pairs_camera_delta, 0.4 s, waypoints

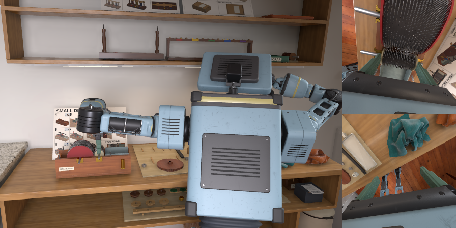R 486 29 1505, -2 97 24, 99 5 -9, 110. L -369 172 1480, -2 97 24, -21 -24 95, 90. Base. Camera 654, 2 -97 -24

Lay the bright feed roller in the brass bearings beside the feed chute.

R: position x=+0 y=+0 z=+0 | L: position x=+0 y=+9 z=+1 grip=-10 | base forward=+0 left=+0 turn_left=+0.0
